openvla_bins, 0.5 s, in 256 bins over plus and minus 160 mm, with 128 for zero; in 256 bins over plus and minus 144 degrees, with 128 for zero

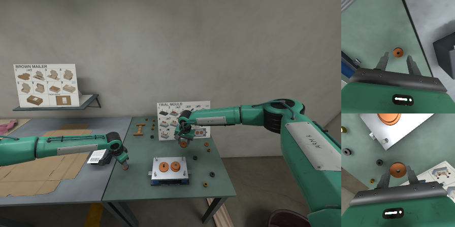R 84 193 735, 1 80 60, -93 -22 31, 46. L -292 307 696, -1 81 59, -79 -36 49, 52. Base. Camera 719, 0 -81 -59

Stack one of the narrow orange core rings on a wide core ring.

60 158 63 128 128 128 83 129 132 132 128 128 128 120 128 128 128
